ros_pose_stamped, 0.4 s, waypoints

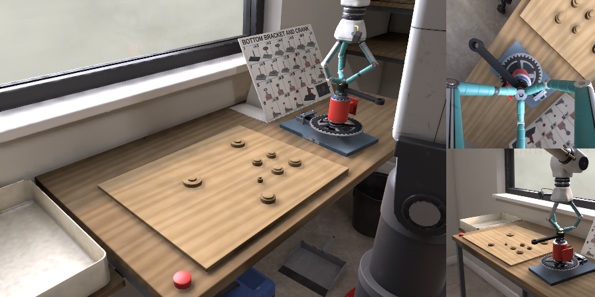R 280 -651 161, 0 0 -100, 100 -7 0, 18, tips 0 -15 166, 14 8 166, -14 8 166. Base. Camera 13 477 532, 46 -76 -46, -86 -52 0
pose: {position: {x: 0.2796, y: -0.6506, z: 0.1609}, orientation: {x: 0.732, y: 0.681, z: 0.003, w: 0.001}}
gripper: {position: 0.0181}
thumb: {thumb_x: 0.0000, thumb_y: -0.0147, thumb_z: 0.1663}
index: {index_x: 0.0138, index_y: 0.0077, index_z: 0.1664}
middle: {middle_x: -0.0136, middle_y: 0.0082, middle_z: 0.1665}
base: {forward: 0.0000, left: 0.0000, turn_left: 0.000}

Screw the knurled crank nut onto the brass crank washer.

pose: {position: {x: 0.2800, y: -0.6508, z: 0.1604}, orientation: {x: 0.520, y: 0.854, z: 0.002, w: -0.001}}
gripper: {position: 0.0241}
thumb: {thumb_x: 0.0000, thumb_y: -0.0183, thumb_z: 0.1663}
index: {index_x: 0.0163, index_y: 0.0090, index_z: 0.1666}
middle: {middle_x: -0.0154, middle_y: 0.0097, middle_z: 0.1667}
base: {forward: 0.0001, left: 0.0000, turn_left: 0.000}
